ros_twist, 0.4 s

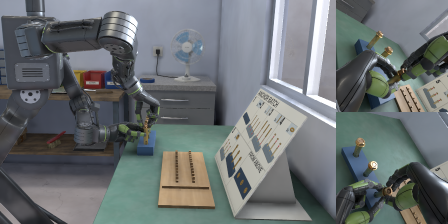R 401 -133 117, -2 -1 -100, 95 31 -2, 16, tips 15 29 125, 24 62 126, 7 57 126, -10 40 66, -21 39 60. L 394 -128 79, 89 -43 -14, -44 -90 0, 12, tips 15 -32 124, 23 -59 125, 7 -59 125, -10 -43 56, -22 -42 51. Base. Camera 186 -1312 441, 24 94 -23, 97 -24 2

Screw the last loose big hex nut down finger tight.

right_twist: {linear: {x: -0.001, y: 0.005, z: -0.002}, angular: {x: -0.04, y: 0.00, z: -1.78}}
right_gripper: {position: 0.000}
right_thumb: {thumb_x: 0.006, thumb_y: 0.042, thumb_z: -0.014}
right_index: {index_x: -0.002, index_y: -0.026, index_z: -0.006}
right_middle: {middle_x: -0.002, middle_y: -0.008, middle_z: -0.009}
right_ring: {ring_x: 0.000, ring_y: -0.001, ring_z: -0.007}
right_little: {little_x: 0.003, little_y: -0.001, little_z: -0.006}
left_twist: {linear: {x: 0.000, y: 0.001, z: 0.000}, angular: {x: 0.00, y: 0.00, z: 0.00}}
left_gripper: {position: 0.000}
left_thumb: {thumb_x: 0.000, thumb_y: 0.000, thumb_z: 0.000}
left_index: {index_x: 0.000, index_y: 0.000, index_z: 0.000}
left_middle: {middle_x: 0.000, middle_y: 0.000, middle_z: 0.000}
left_ring: {ring_x: 0.000, ring_y: 0.000, ring_z: 0.000}
left_little: {little_x: 0.000, little_y: 0.000, little_z: 0.000}
cmd_vel: {linear: {x: 0.000, y: 0.000}, angular: {z: 0.000}}
